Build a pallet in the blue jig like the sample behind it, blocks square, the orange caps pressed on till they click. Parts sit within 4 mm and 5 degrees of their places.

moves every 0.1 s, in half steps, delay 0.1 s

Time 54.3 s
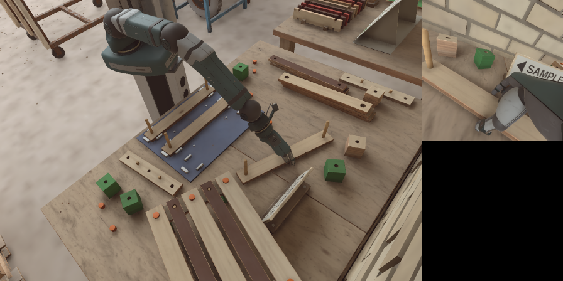C550 R544717405528595515547500411045t515505625i515588626m506543574e454622468

Rt500510500i500489500
Rt500501500i500498500
Rt501509499i501491499m500500498
Rt501517497i501483497m500500497
Rt501520497i502481496m500500497
Rt501523496i502478495m500500497
Ri502478496m500500497
Rm500500497
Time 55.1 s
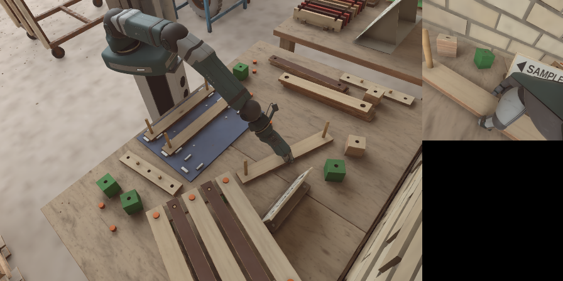C550 R544717405528595515547500411032t515513624i515578625m506543570e454622468

Rm500500497
hold
Rm500500497
hold
R498498500m500500497
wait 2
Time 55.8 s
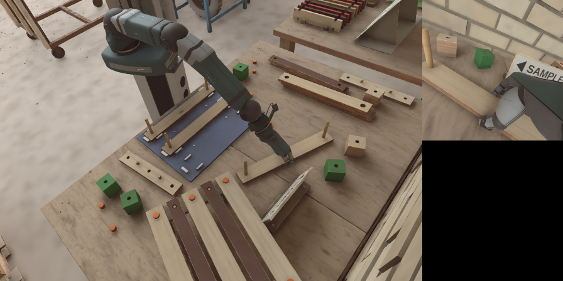C550 R544717405528595515547500411032t515514624i515579625m506544564e454622468

Rm500501499
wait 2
R500482500
R499466506
R494448525500498500500
R487440550500496500500
R481436574500494500500
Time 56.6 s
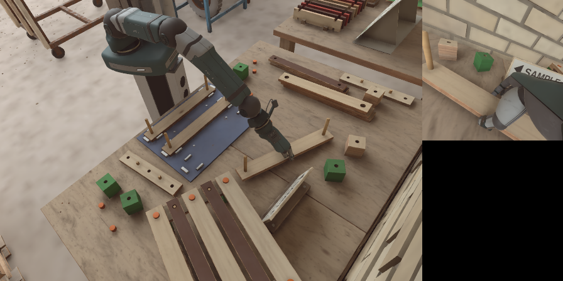C550 R543711406528595515547500412033t515514624i515579625m506545563e453616469

R476438589500492500500
R474442597500490500500
R476442599502490502500
R476442597502490502500
R478440600502488502500
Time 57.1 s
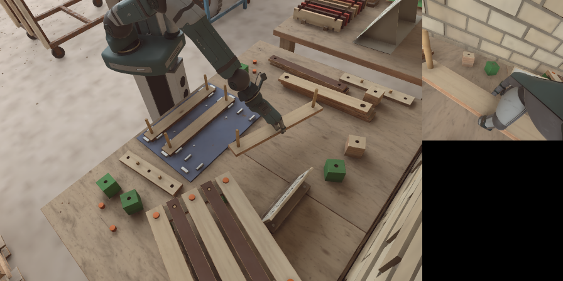C550 R537696428528595517553499415033t515514624i515579625m506545563e449589479

R478442598500488500500
R479446592500488500500
R483458574502490500500
R488470553502494502500
R495484530
